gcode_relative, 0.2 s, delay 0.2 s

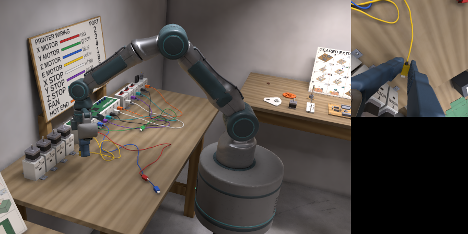R 567 258 924, -12 15 -98, -64 74 19, 15. Base. Camera -115 1342 1701, 26 -86 -43, -94 -33 7

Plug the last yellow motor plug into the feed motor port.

G91 G1 X11.9 Y-14.1 Z-0.3 A0.3 B-0.2 C-8.0 S0.0
